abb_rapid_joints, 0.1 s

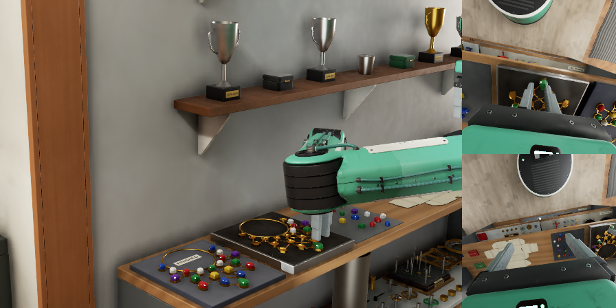R joints 111 41 -82 126 -64 98 -93, 401 -134 314, 0 0 -100, 0 100 0, 110. L joints 78 52 -88 111 80 -85 60, 538 252 56, 1 0 -100, -2 100 0, 23. Torso joints 592. Camera -388 1482 671, 68 -68 -27, -71 -71 2
T_ROB_R: MoveAbsJ [111.1,41.3,-82.5,125.7,-64.5,97.7,-92.8], vmax, fine, tool0;
T_ROB_R: g_MoveTo 110.0;
T_ROB_L: MoveAbsJ [78.5,52.4,-88.3,110.8,80.2,-85.4,59.7], vmax, fine, tool0;
T_ROB_L: g_MoveTo 22.9;
Set_torso [591.7];

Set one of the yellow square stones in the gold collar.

T_ROB_R: MoveAbsJ [111.0,41.4,-82.5,125.7,-64.6,97.7,-92.8], vmax, fine, tool0;
T_ROB_L: MoveAbsJ [78.6,46.2,-87.7,107.3,80.3,-86.6,63.2], vmax, fine, tool0;
T_ROB_L: g_MoveTo 23.0;
